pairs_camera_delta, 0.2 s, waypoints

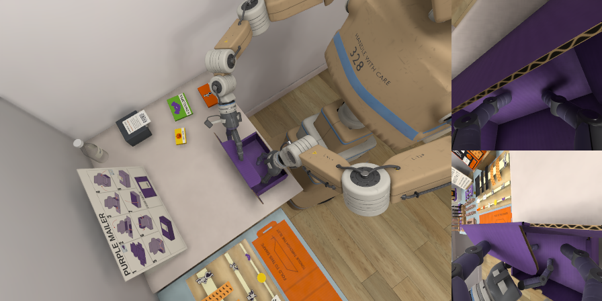R 36 2 869, 19 90 39, -26 -34 90, 94, tips 0 -57 146, 0 54 147. L 132 78 975, -37 30 88, -3 94 -33, 40, tips 0 28 146, 0 -28 147. Base. Camera 971, -7 -33 -94

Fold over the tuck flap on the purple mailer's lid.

R: position x=-1 y=+4 z=+7 rotation rx=+1.6 ry=+3.8 rz=+2.2 grip=-17 thumb thumb_x=+0 thumb_y=+12 thumb_z=+1 index index_x=+0 index_y=-1 index_z=+0 | L: position x=+4 y=+3 z=+8 rotation rx=-0.2 ry=+0.9 rz=+0.0 grip=+5 thumb thumb_x=+0 thumb_y=+0 thumb_z=+0 index index_x=+0 index_y=-3 index_z=+2 | base forward=+0 left=+0 turn_left=+0.0
